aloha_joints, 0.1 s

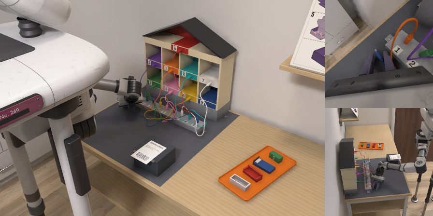R joints -77 92 108 115 138 82 -108, 720 284 16, 34 57 -74, 86 -51 0, 26. Torso joints 612. Base. Camera -218 -740 865, 64 55 -53, 64 -77 -2
[-1.340, 1.602, 1.890, 2.006, 2.411, 1.438, -1.877, 0.24, 0.612, 0.000, 0.000, 0.000]

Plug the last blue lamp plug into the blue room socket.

[-1.340, 1.601, 1.891, 2.005, 2.411, 1.437, -1.877, 0.00, 0.612, 0.000, 0.000, 0.000]
